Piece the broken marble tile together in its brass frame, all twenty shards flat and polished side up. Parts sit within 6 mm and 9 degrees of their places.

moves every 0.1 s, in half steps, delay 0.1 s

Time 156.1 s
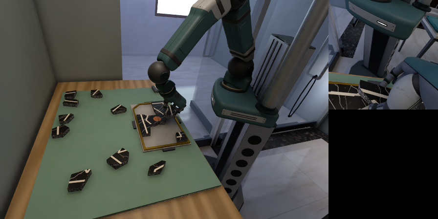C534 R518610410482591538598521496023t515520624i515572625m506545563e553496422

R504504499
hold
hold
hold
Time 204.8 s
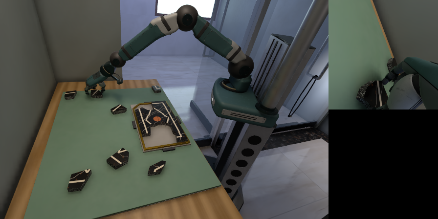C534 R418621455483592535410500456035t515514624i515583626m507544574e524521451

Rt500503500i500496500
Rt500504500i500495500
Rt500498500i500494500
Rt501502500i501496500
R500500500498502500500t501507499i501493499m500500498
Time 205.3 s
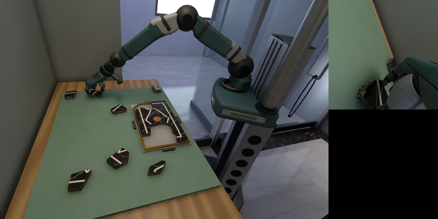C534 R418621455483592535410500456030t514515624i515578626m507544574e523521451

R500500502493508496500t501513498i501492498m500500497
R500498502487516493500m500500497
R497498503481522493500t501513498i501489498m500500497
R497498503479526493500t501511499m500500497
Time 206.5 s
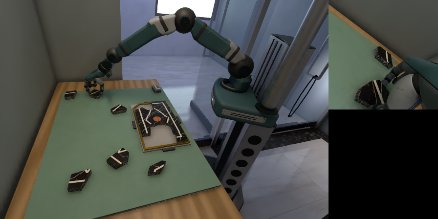C534 R417621456500600502400500504028t515517624i515577625m507544565e522523453

R501500504479530503500m500501499
R503500505478530505500
R503500505480530507500
R503500505480528507500
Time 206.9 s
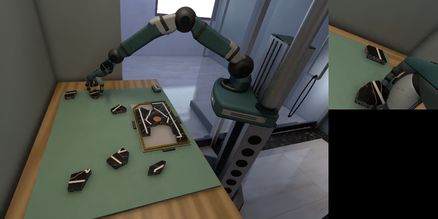C534 R418621456496599486404500526029t515517624i515577625m507544563e523522454

R503500505479528509500
R503500503479528509500
R503500503479524509500
R503496503484520508500
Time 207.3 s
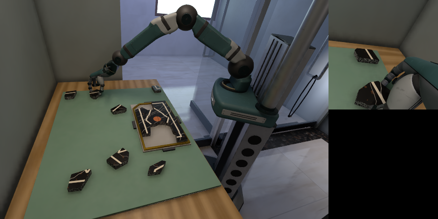C534 R418621456486595472411500546029t515517624i515577625m507545563e524521455

R502474500490512506500
R503450497500500502500
R512442482512484493500
R526448467521468480500
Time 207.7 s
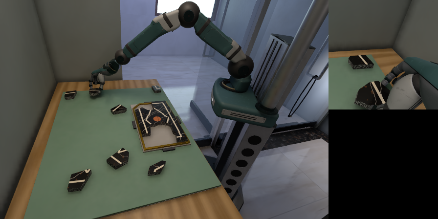C534 R418614456480592468415500552029t515517624i515577625m507545563e527515454

R535464457528456476500
R538476452531448474500
R541486450531444472500
R541488450529442474500
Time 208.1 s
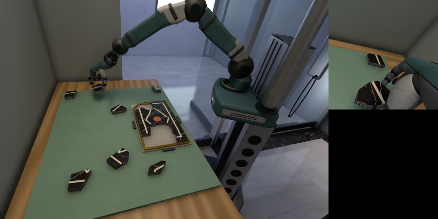C534 R426608449502598482404506527029t515517624i515577625m507545563e530511451

R541490448527442474500
R545494449523442475500
R545496451522440476500
R547496451520438476500
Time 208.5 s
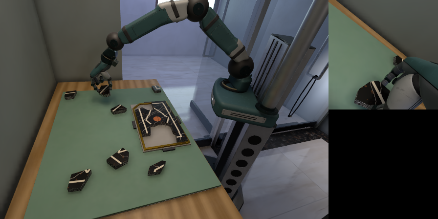C534 R436606439523597508404524487029t515517624i515577625m507545563e531510446

R546496453518438476500
R548498454516438477500
R550498454514438477500
R549498456512438476500
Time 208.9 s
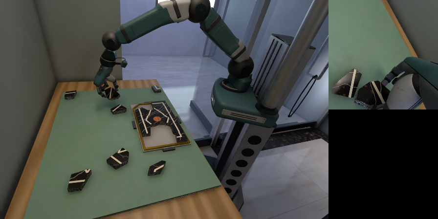C534 R446605430529590534425543450029t515517624i515577625m507545563e531510440

R549500458510436476500
R551500461509436478500
R552500463508438477500
R554498464506438475500
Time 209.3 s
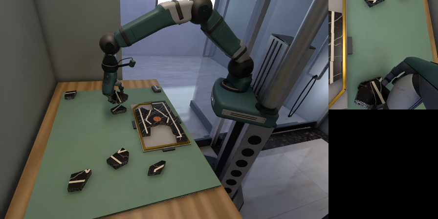C534 R457605422522581554463558427029t515517624i515577625m507545563e532511434

R553500465504436474500
R553500467502436476500
R553500469500438475500
R554500470498438473500
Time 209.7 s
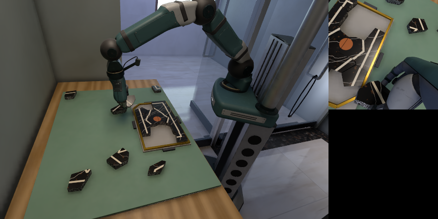C534 R468605415508577563511563423029t515517624i515577625m507545563e534510429

R554502472498438473500
R554500474496438472500
R553500476495440470500
R551500475493440470500
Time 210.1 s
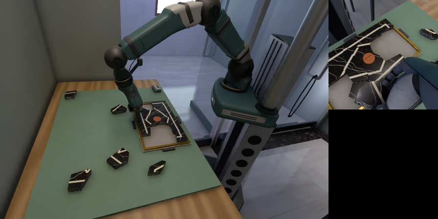C534 R480605408492579561561552441029t515517624i515577625m507545563e537510422

R551502475491440467500
R551502477489442467500
R552502480490444465500
R552502480488444464500
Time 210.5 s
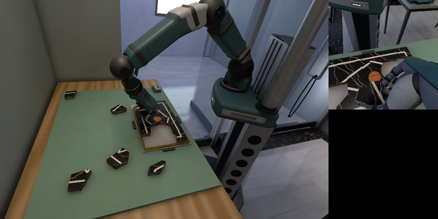C534 R490606402486584552588534468029t515517624i515577625m507545563e539510418

R548504479486444464500t499511498i501489499
R548506481485446461500
R548510481485448459500
R545512482485452459500
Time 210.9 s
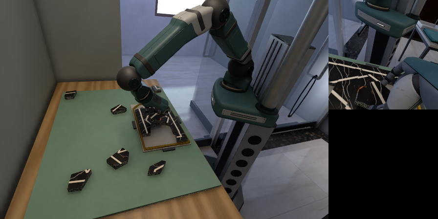C534 R502607396493593536599503511029t514517624i515577625m507545563e541512411

R539516485486460464500
R529520489488470472500t502511499
R515514495494484484500
R504504499
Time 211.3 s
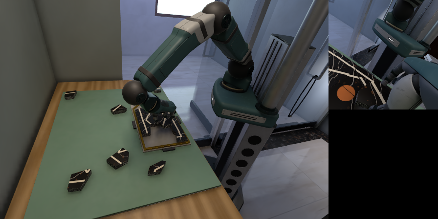C534 R510611393507596528591483537029t513517624i515577625m507545563e541515408

hold
hold
R502504500502502500500
R502508500504502501500
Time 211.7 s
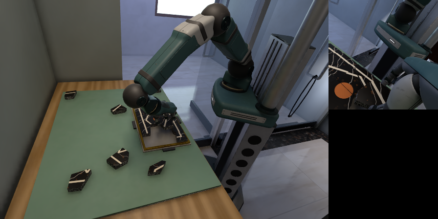C534 R511612393508596527590481539029t514517624i515577625m507545563e540515407

R502512500
R500514500
R500514500
R500514500
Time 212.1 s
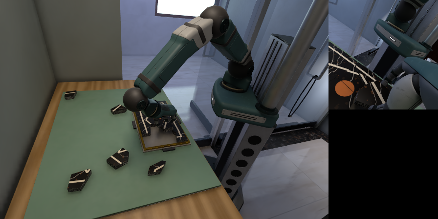C534 R511614393508595529591481538029t514517624i515577625m507545563e540517406

R500514502
R500514502
R501510502
R501504502t501509499i501492499
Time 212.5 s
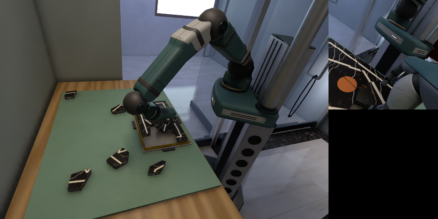C534 R511618393508595529591481537029t514517624i515577625m507545563e539519406

R501500502t500503500i500497500
Rt500499500i500501500
Rt500497500i500503500
Rt500496500i500504500
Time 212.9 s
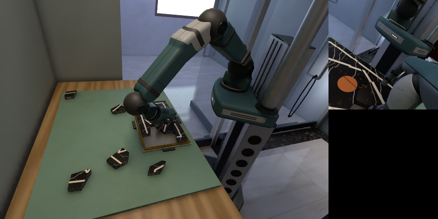C534 R511618393508595529591481537031t514516625i515578626m507545563e539519406

Rm500499502
Rt501497500m500499506
Rt501499500m500498507
Rm500499507
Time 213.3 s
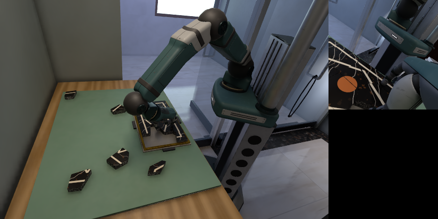C534 R511618393508595529591481537035t515512625i515581626m507543568e539519406

Rm500500506
hold
hold
R503500503
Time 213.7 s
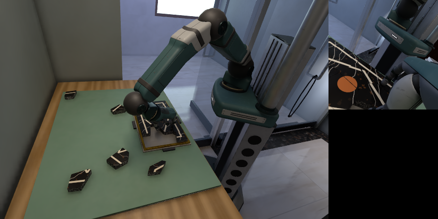C534 R511618393508595529591481537035t515512625i515582626m507543574e539519406

R507500506
R507500506
R505500503
R503496503
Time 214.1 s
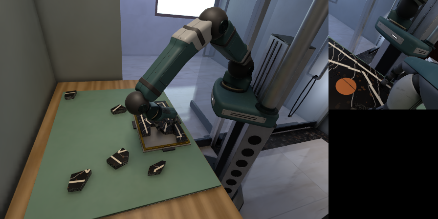C534 R513618394508595528591481537036t515512625i515582626m507543574e539518406

R500490502502502500500
R491476502501506504500
R480462506502512511500t500498500i500503500
R458464511505524524500
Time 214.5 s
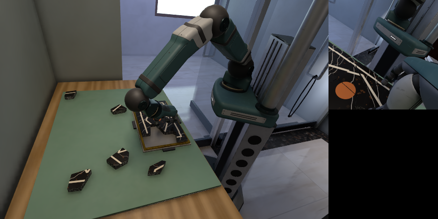C534 R511614394507595529592483535036t515512625i515582626m507543574e540517407

R435474515508538537500
R424484519508548543500
R419488520508550543500
R419492520506552543500
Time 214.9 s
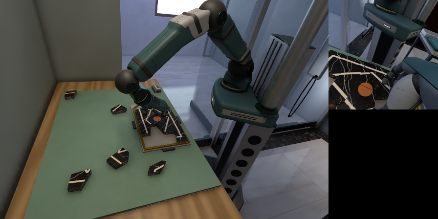C534 R497609398491593535600508506039t515510625i515584626m507543574e539513413

R419494520507554541500
R419496522505554540500
R418496524503554540500
R416498525501556537500
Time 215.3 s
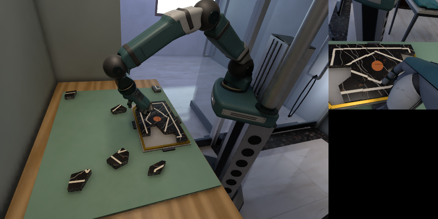C534 R478608404480587545587537468039t515510625i515584626m507543574e535514419

R416498525500556535500
R416500525498556534500
R415500527496556534500
R414500531494558534500
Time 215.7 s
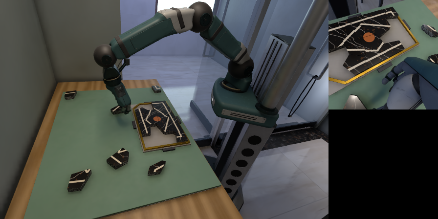C534 R460607410479581555554556437039t515510625i515584626m507543574e531516424

R412500534492558533500
R414502535490558533500
R413502537488558532500
R412502541486558532500
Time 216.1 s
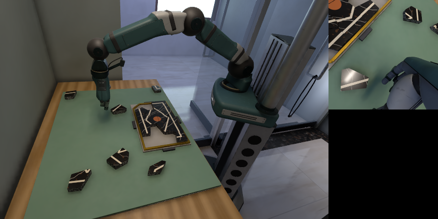C534 R441607417486580558508559420039t515510625i515584626m507543574e526521430

R412502543484556531500
R414504543482556533500
R413506545480556532500
R414506549478554532500
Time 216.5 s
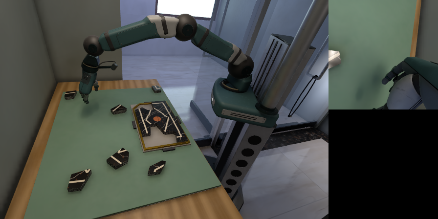C534 R423608426491584553460546421039t515510625i515584626m507543574e521528436

R414508551476554531500
R414508551474552533500
R415512554473550535500
R419516557471548534500
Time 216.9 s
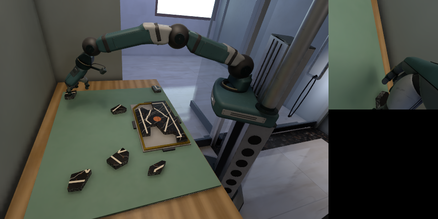C534 R404609437491591541423519439039t515510625i515584626m507543574e516537442

R425520554470546532500
R440528543476534525500
R459532527483520519500
R478524513493510511500
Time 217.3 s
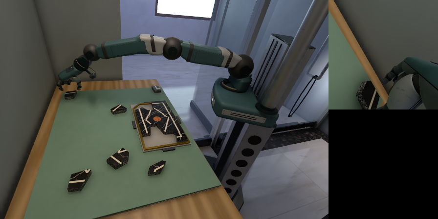C534 R390614447482595526407493464039t515510625i515584626m507543574e512552447

R493510504
hold
R500500500500500500500
hold
hold
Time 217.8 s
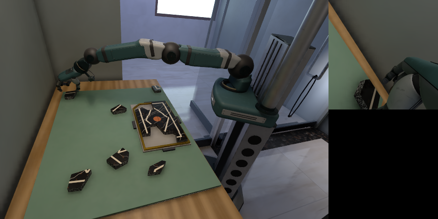C534 R388616448480595525406489466039t515510625i515584626m507543574e512557448

R499506498
R499514498
R500518498
R500518500t500505500i500496500
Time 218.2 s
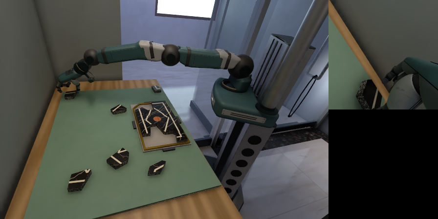C534 R387618447480595525407489466039t515510625i515584626m507543574e512559448

R500516500
R500516500i500496500
R500510500t500504500i500495500
Ri500495500
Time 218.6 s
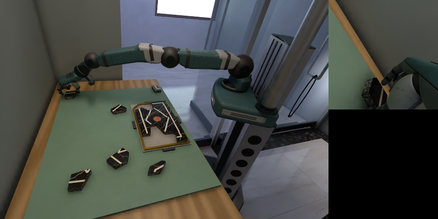C534 R388622447480595525407489466032t515514625i515580626m507543574e512562448

Rt500503500i500495500
Rt500504500i500494500
Rt500504500i500494500
Rt501500500i500498500
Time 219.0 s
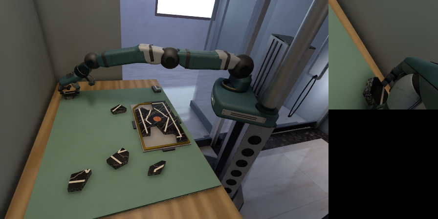C534 R387622447480595525407489466027t514517625i515574626m507543574e512563448

Rt501504499i501495499
Rt501508498i501491498m500500497
R502500500498502500500t501512498i502489498
R513498499490508498500i501490498m500500497
R523498497482518496500i501489498m500500497
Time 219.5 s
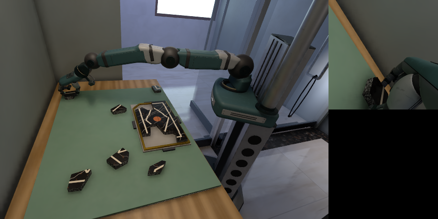C534 R388622447481596523406489469025t515518624i516573625m507543571e512559448

R532498497477524494500m500500497
R533498498473530494500m500500497
R533498500470532495500
R531498499470532497500m500500497
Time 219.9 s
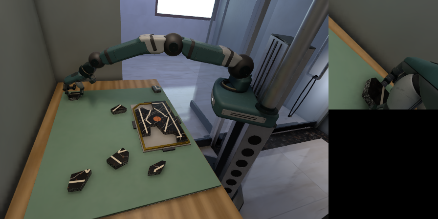C534 R395622446488599507401489491025t515518624i515573625m507543568e514545449

R527500500469532499500
R524500502469534501500
R520500501470532503500m500501497
R518500502470532505500
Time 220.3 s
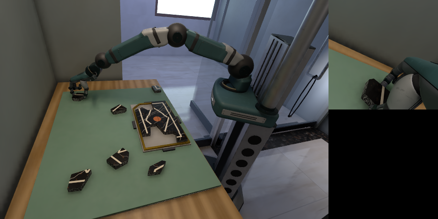C534 R400622445487599489402489515025t515518624i515573625m507543565e516538449

R516500504470532507500
R514502503471530510500
R508502502475526510500
R506502501479520509500t501508499i501492499
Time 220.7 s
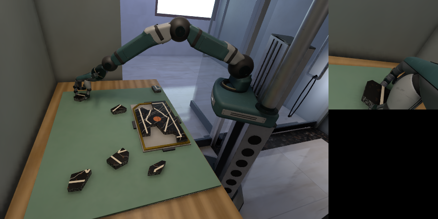C534 R403622445477593472409489539025t515518624i515573625m507544563e518532450

R504500501488512505500t500503500i500497500
R502500500495504503500t500499500i500501500
Rt500497500i500503500
Rt500495500i500505500
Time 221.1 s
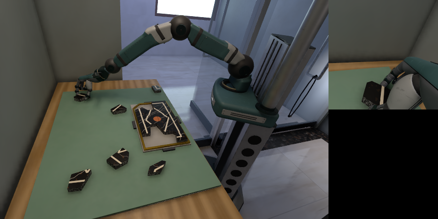C534 R403622445471590467412489547027t515517624i515574626m507544563e519530450

hold
Rt500498500i500504500m500499503
Rm500499505
hold
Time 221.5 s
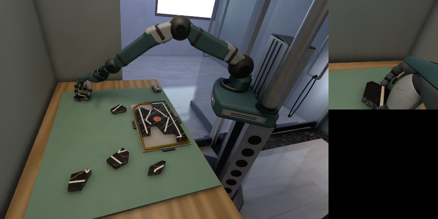C534 R403622445471590467412489547033t514513624i515579626m507544564e519530450

Rm500500502
hold
hold
R498480500
R498462500503498497500t500495500i500505500m500500502
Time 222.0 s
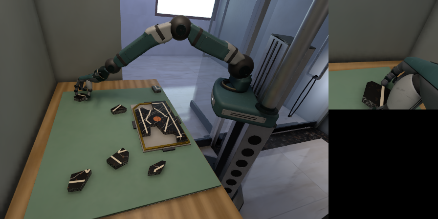C534 R403622445471590467412489547033t514513624i515580626m507543568e519530450

R496464499511488486500m500500504
R494480499522478476500m500500505
R493500496523476475500m500500504
R495508497517480479500t501500500
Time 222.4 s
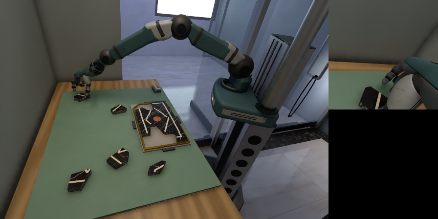C534 R403616445488596476406497534040t514509624i515584626m507543572e518532450

R499508498509488488500m500500502
hold
hold
hold
R500508502
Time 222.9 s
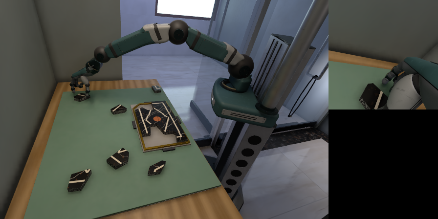C534 R403617445494598479404501529040t515509624i515585626m507543574e517535450

R500514502t500505500i501496500
R500518500
R500516500i500496500
R500510500t500504500i500495500
